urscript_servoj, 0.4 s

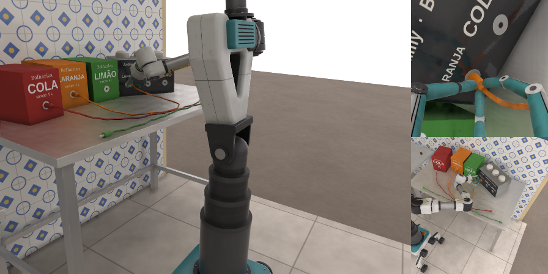R joints 87 60 -101 105 20 -71 -81, 764 -439 886, 71 -44 -55, -47 29 -83, 9, tips 0 -11 197, 12 5 200, -7 5 199. Torso joints 265. Base. Camera -330 768 1178, 45 -83 -33, -87 -49 4
servoj([1.5105, 1.0547, -1.7662, 1.8369, 0.3421, -1.2467, -1.4073])
rq_move(242)
set_thumb([0.000, -0.011, 0.197])
set_index([0.012, 0.005, 0.200])
set_middle([-0.007, 0.005, 0.199])
set_torso([0.265])
set_base([0.000, 0.000, 0.0000])

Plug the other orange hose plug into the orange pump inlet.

servoj([1.5105, 1.0579, -1.7690, 1.8466, 0.3364, -1.2528, -1.4026])
rq_move(255)
set_thumb([0.000, -0.009, 0.197])
set_index([0.001, 0.001, 0.195])
set_middle([0.000, 0.000, 0.195])
set_base([0.000, 0.000, 0.0002])
